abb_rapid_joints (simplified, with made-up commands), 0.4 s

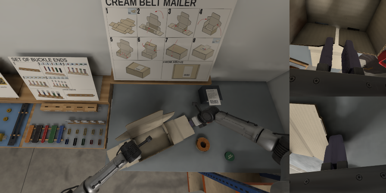R joints 15 55 -62 88 72 -49 6, 316 -335 23, -9 32 -94, 26 -91 -33, 0. L joints -4 19 -56 113 7 -94 -16, 207 53 84, 1 -1 -100, -96 -27 0, 19. Torso joints 584. Base. Head -8 69. Camera 215 -8 887, 36 -5 -93, -14 -99 0
T_ROB_R: MoveAbsJ [15.5,54.5,-62.2,88.2,72.4,-49.5,5.7], v10, fine, tool0;
T_ROB_R: g_MoveTo 0.0;
T_ROB_L: MoveAbsJ [-3.9,19.0,-56.2,113.2,7.1,-94.4,-15.9], v10, fine, tool0;
T_ROB_L: g_MoveTo 19.1;
Set_torso [583.6];
Set_base [0.0,0.0,0.0];
Set_head [-8.0,68.8];

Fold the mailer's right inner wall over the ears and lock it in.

T_ROB_R: MoveAbsJ [13.1,55.4,-56.4,87.1,99.5,-54.9,-13.6], v150, fine, tool0;
T_ROB_R: g_MoveTo 34.7;
T_ROB_L: MoveAbsJ [-4.0,19.2,-56.1,112.6,7.1,-93.9,-16.0], v10, fine, tool0;
T_ROB_L: g_MoveTo 20.4;
Set_base [0.0,0.1,0.0];
